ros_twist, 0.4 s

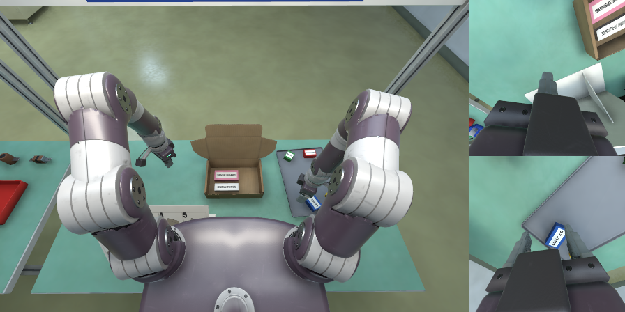R 311 -292 110, 0 0 -100, 90 -44 0, 70. L 399 269 202, -2 1 -100, -63 -77 1, 0. Base. Head 0 58. Camera 11 0 884, 53 0 -85, 0 -100 0

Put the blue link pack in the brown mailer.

right_twist: {linear: {x: -0.025, y: -0.147, z: -0.066}, angular: {x: 0.00, y: 0.00, z: -1.23}}
right_gripper: {position: 0.072}
left_twist: {linear: {x: 0.001, y: -0.001, z: 0.000}, angular: {x: 0.00, y: 0.00, z: 0.00}}
left_gripper: {position: 0.000}
cmd_vel: {linear: {x: 0.000, y: 0.000}, angular: {z: 0.000}}
head: {pan: 0.00, tilt: 0.00}
